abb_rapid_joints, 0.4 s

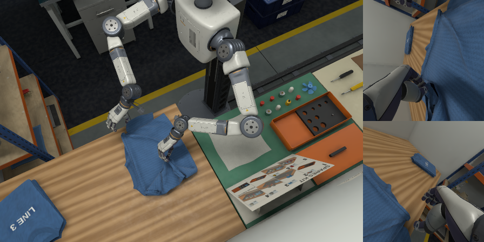R joints 85 6 -110 80 39 -62 93, 631 65 954, 14 1 -99, 99 8 14, 59, tips 15 10 124, 21 84 125, 4 84 125, -13 85 121, -28 87 109. L joints 34 63 -64 114 10 -60 33, 521 337 897, 22 49 -84, -91 41 0, 0, tips 17 -47 121, 16 -60 126, 4 -51 123, -12 -49 122, -27 -52 110. Torso joints 788. Base. Camera 655 737 2201, -22 -36 -91, -81 58 -4
T_ROB_R: MoveAbsJ [84.6,6.2,-110.2,80.2,38.8,-61.9,92.8], vmax, fine, tool0;
T_ROB_R: g_MoveTo 59.3;
T_ROB_R: Set_thumb [14.5,10.0,124.4];
T_ROB_R: Set_index [20.7,84.1,125.4];
T_ROB_R: Set_middle [3.9,84.4,125.3];
T_ROB_R: Set_ring [-12.6,84.9,121.5];
T_ROB_R: Set_little [-27.6,87.0,109.4];
T_ROB_L: MoveAbsJ [34.0,62.7,-63.7,114.0,9.9,-59.8,32.9], vmax, fine, tool0;
T_ROB_L: g_MoveTo 0.0;
T_ROB_L: Set_thumb [17.0,-47.2,121.2];
T_ROB_L: Set_index [15.9,-59.6,126.4];
T_ROB_L: Set_middle [4.3,-51.0,123.4];
T_ROB_L: Set_ring [-12.3,-49.5,121.6];
T_ROB_L: Set_little [-27.4,-51.6,109.6];
Set_torso [787.9];
Set_base [0.0,0.0,0.0];

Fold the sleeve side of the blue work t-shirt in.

T_ROB_R: g_MoveTo 59.4;
T_ROB_R: Set_thumb [14.7,9.7,124.4];
T_ROB_R: Set_index [20.7,84.3,125.4];
T_ROB_R: Set_middle [3.9,84.6,125.3];
T_ROB_R: Set_ring [-12.6,85.1,121.5];
T_ROB_R: Set_little [-27.4,86.7,109.3];
T_ROB_L: MoveAbsJ [31.9,59.2,-65.5,112.9,3.3,-59.4,32.9], vmax, fine, tool0;
T_ROB_L: Set_thumb [18.9,-68.4,109.3];
T_ROB_L: Set_index [19.3,-37.8,118.1];
T_ROB_L: Set_middle [4.9,-46.5,121.0];
T_ROB_L: Set_ring [-12.3,-49.4,121.6];
T_ROB_L: Set_little [-27.3,-51.6,109.6];
Set_base [0.1,0.0,0.0];
